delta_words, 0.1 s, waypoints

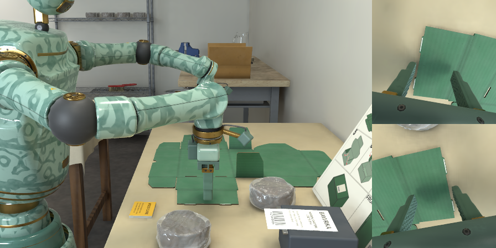R 49 383 906, 1 99 13, -4 13 -99, 61. L 66 383 1436, 0 99 -11, -2 -11 -99, 61. Base. Camera 418, 0 25 97, 100 0 0

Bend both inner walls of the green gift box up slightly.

R down 20 near 1 tipnear 1 L down 20 away 2 tipaway 0 B500500500
